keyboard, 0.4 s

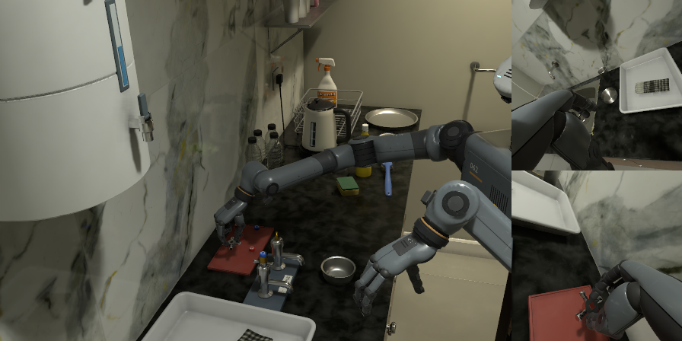R -128 952 1389, 0 100 0, -91 0 -41, 9, tips 16 29 123, 25 64 125, 6 44 67, -13 41 60. L 219 687 801, 0 100 0, 98 0 19, 96, tips 17 13 122, 29 -106 123, 6 -107 125, -18 -107 121. Base. Camera 1895, -2 46 89, 100 5 0

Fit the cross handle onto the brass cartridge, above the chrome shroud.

R> d42 r77 s15 e11 x9 thumb 1 0 -1 middle 0 0 -2 ring 0 1 -1
